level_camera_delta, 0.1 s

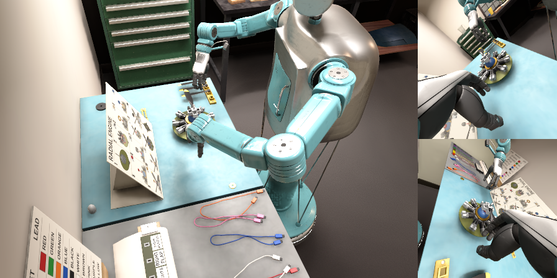R -17 830 1128, 3 100 -1, -41 0 -91, 23, tips 15 28 124, 21 66 126, 4 66 125. L -33 848 775, 0 100 0, 36 0 -93, 63, tips 15 -8 125, 22 -86 126, 4 -85 125. Base. Camera 962, 1 72 69, 100 -2 0

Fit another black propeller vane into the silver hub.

R510515534500462498499t500500500i500500500m500500500 L500500500500500500501t500501500i500500500m500500500 B500500500
